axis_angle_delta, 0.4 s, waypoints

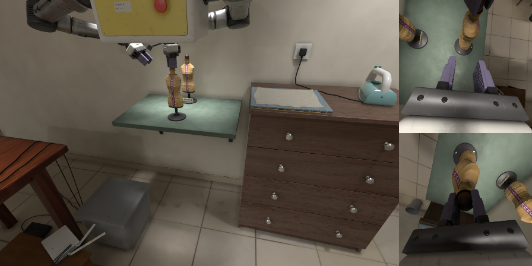R 349 102 1121, 0 0 -100, 79 61 0, 24. L 360 247 1137, -1 -70 -71, -100 1 0, 35. Base. Camera -642 -305 1340, 83 23 -51, 25 -97 -3

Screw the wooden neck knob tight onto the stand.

right position: 0.0 0.0 0.0; rotation: -0.01 0.00 -1.00 8.1; gripper: 3.5
left position: 0.0 0.0 0.0
base: 0.0 0.0 0.0
